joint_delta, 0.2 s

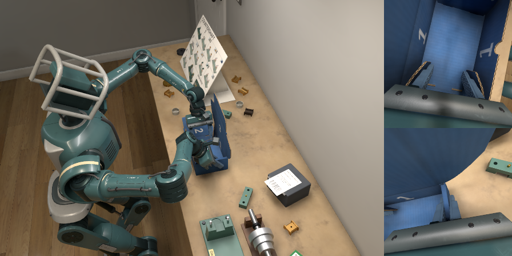R joints 107 30 -116 110 -121 66 92, 534 -108 40, 61 -3 -80, -2 -100 1, 9. L joints 100 31 -108 89 -66 59 -41, 504 62 23, 0 -39 -92, -100 2 -1, 67. Torso joints 320. Base. Camera 281 -1058 1203, 11 71 -69, 97 -22 -7

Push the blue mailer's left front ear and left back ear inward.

R491494493496490499506491 L499499500498501501499517 B500500500
